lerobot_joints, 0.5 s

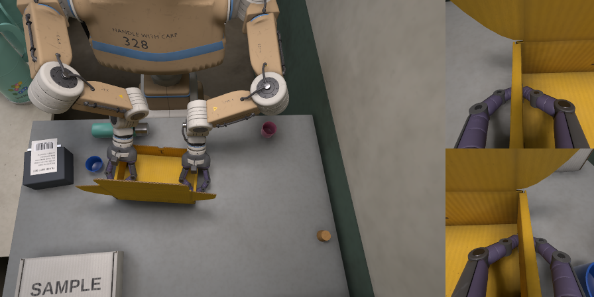R joints 98 -9 -132 105 -79 -42 -45, 460 -153 25, 71 -18 -68, -22 -98 3, 2, tips 0 -7 144, 0 12 145. L joints 90 7 -114 99 -62 -49 -98, 492 92 24, 68 -6 -73, -11 -99 -2, 4, tips 0 10 143, 0 -10 144. Torso joints 440. Base. Camera 690 76 960, -34 12 -93, 8 99 10
{"right_j1.pos": 98.1, "right_j2.pos": -8.7, "right_j3.pos": -132.4, "right_j4.pos": 104.9, "right_j5.pos": -79.3, "right_j6.pos": -41.6, "right_j7.pos": -44.7, "right_grip.pos": 2, "right_thumb_x.pos": 0.0, "right_thumb_y.pos": -7.0, "right_thumb_z.pos": 143.6, "right_index_x.pos": 0.0, "right_index_y.pos": 11.8, "right_index_z.pos": 145.3, "left_j1.pos": 89.8, "left_j2.pos": 7.3, "left_j3.pos": -114.2, "left_j4.pos": 98.9, "left_j5.pos": -61.7, "left_j6.pos": -49.2, "left_j7.pos": -98.0, "left_grip.pos": 3, "left_thumb_x.pos": 0.0, "left_thumb_y.pos": 10.1, "left_thumb_z.pos": 142.9, "left_index_x.pos": 0.0, "left_index_y.pos": -10.0, "left_index_z.pos": 144.2, "t1.pos": 440.3, "forward.pos": 0.0, "left.pos": 0.0, "turn_left.pos": 0.0}

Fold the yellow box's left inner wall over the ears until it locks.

{"right_j1.pos": 98.0, "right_j2.pos": -8.6, "right_j3.pos": -132.4, "right_j4.pos": 104.7, "right_j5.pos": -78.8, "right_j6.pos": -41.8, "right_j7.pos": -45.1, "right_grip.pos": 0, "right_thumb_x.pos": 0.0, "right_thumb_y.pos": 17.0, "right_thumb_z.pos": 129.6, "right_index_x.pos": 0.0, "right_index_y.pos": -32.2, "right_index_z.pos": 111.3, "left_j1.pos": 87.2, "left_j2.pos": 6.8, "left_j3.pos": -117.5, "left_j4.pos": 98.4, "left_j5.pos": -57.0, "left_j6.pos": -55.4, "left_j7.pos": -99.6, "left_grip.pos": 0, "left_thumb_x.pos": 0.0, "left_thumb_y.pos": 10.4, "left_thumb_z.pos": 142.2, "left_index_x.pos": 0.0, "left_index_y.pos": -9.4, "left_index_z.pos": 144.4, "t1.pos": 439.4, "forward.pos": 0.1, "left.pos": 0.0, "turn_left.pos": 0.0}
